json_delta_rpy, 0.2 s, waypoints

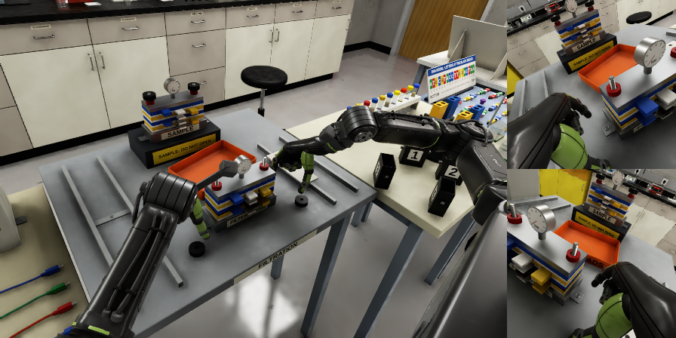R 487 -183 55, 2 32 -95, 100 4 3, 48, tips 15 3 124, 15 90 125, 6 44 74, -10 40 66, -22 39 59. L 531 70 57, -8 -31 -95, -96 28 -2, 49, tips 15 -3 125, 15 -90 125, 7 -43 74, -10 -40 66, -21 -39 60. Camera 127 369 564, 52 -61 -59, -72 -69 7

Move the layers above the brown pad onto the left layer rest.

{"right": {"position": {"x": 14.3, "y": 3.2, "z": 3.4}, "rotation": {"roll": 5.8, "pitch": 0.9, "yaw": -5.6}, "thumb": {"thumb_x": 0.1, "thumb_y": -0.7, "thumb_z": 0.0}, "index": {"index_x": 0.0, "index_y": 0.2, "index_z": 0.0}, "middle": {"middle_x": -0.2, "middle_y": 0.1, "middle_z": -0.7}, "ring": {"ring_x": 0.0, "ring_y": -0.1, "ring_z": -0.1}, "little": {"little_x": 0.2, "little_y": 0.0, "little_z": 0.1}}, "left": {"position": {"x": 9.3, "y": -9.7, "z": 3.8}, "rotation": {"roll": -5.7, "pitch": 2.1, "yaw": 3.9}, "thumb": {"thumb_x": 0.1, "thumb_y": -0.1, "thumb_z": 0.0}, "index": {"index_x": 0.0, "index_y": -0.2, "index_z": 0.0}, "middle": {"middle_x": -0.8, "middle_y": -0.4, "middle_z": -0.7}, "ring": {"ring_x": -0.1, "ring_y": 0.1, "ring_z": -0.1}, "little": {"little_x": 0.3, "little_y": 0.1, "little_z": 0.1}}}
